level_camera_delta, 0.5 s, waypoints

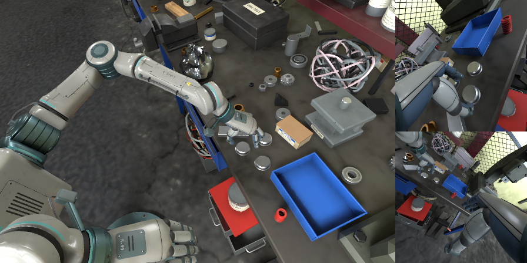R -130 441 64, 0 100 0, 97 0 25, 93, tips 15 -10 122, 21 103 119, 4 105 123, -13 105 119, -28 101 98. L 67 639 393, 0 100 -1, -99 0 16, 66, tips 15 -7 122, 24 -88 123, 6 -88 123, -8 -31 78, -18 -32 70. Camera 683, -12 81 57, 99 14 0

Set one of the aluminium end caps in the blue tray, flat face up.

R500500500 L500527500500500500501t500500500i500500500m500500500r500500499l501500500
